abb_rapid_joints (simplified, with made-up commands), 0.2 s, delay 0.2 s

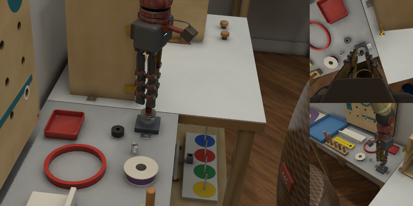R joints 29 15 42 98 2 25 -2, 455 -228 94, 0 1 -100, -48 -88 -1, 27. Torso joints 255. Camera 525 630 629, -8 -83 -55, -100 6 6
MoveAbsJ [28.7,14.8,42.0,98.1,1.9,25.0,-1.8], v10, fine, tool0;
g_MoveTo 27.5;
Set_torso [254.8];

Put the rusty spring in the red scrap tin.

MoveAbsJ [28.6,16.6,43.1,97.3,0.9,22.8,-0.8], v40, fine, tool0;
g_MoveTo 27.6;
